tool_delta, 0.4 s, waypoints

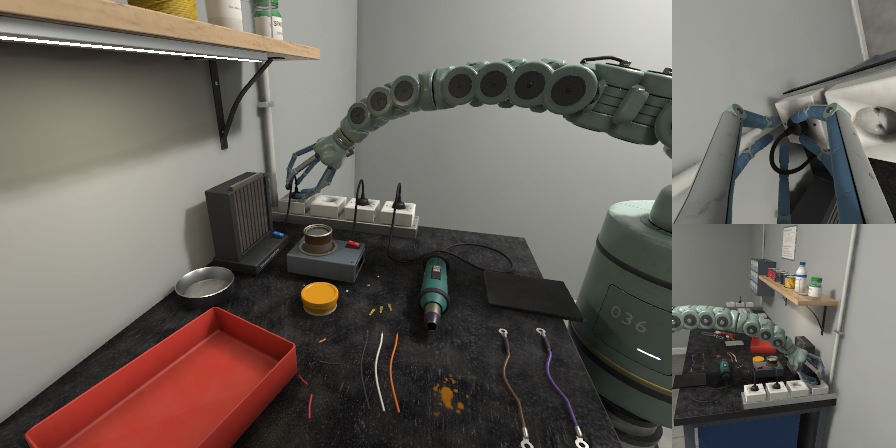R -120 285 931, -67 69 27, -16 22 -96, 40, tips 0 -22 191, 27 -9 191, 18 24 191, -16 22 192, -23 -7 191. Camera 386, 0 40 92, 100 1 0

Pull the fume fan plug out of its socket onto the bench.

R505501501500500500491t500506500i501500500m500501500r505493499l506502500
